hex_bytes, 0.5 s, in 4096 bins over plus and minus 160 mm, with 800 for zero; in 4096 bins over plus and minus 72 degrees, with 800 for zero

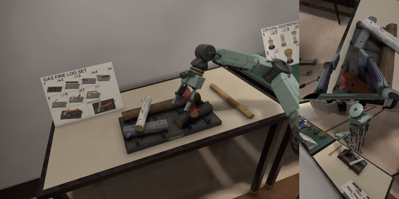R 84 528 704, -46 83 -32, -57 0 82, 54. Base. Camera 711, -7 57 82, 99 12 0

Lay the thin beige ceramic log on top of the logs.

31E82D4DC61E800AD38DA800800800
